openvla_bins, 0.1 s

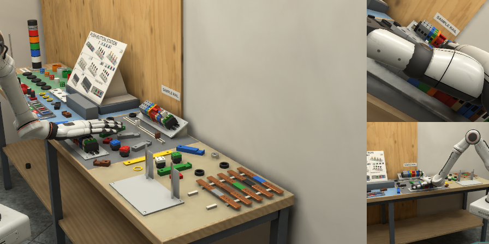R -361 115 1972, 39 73 55, 74 -61 29, 136, tips 173 1 45, 38 203 138, 6 218 145, -25 205 138, -56 173 122. Base. Camera 1532, 0 -94 -34

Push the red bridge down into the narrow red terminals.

127 128 128 128 128 128 255 128 128 128 128 128 128 128 128 128 128 128 128 128 128 128 128 128 128
